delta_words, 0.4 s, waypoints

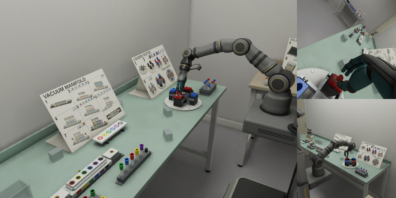R 190 603 1378, -2 100 0, -54 -1 -84, 22, tips 12 22 104, 20 56 105, 5 56 105. Base. Camera 1523, -1 43 90, 100 1 0

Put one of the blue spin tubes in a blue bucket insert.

R right 74 up 29 away 64 tipnear 1 cw 31 close 1t500499500i500500500m500500500 B500500500
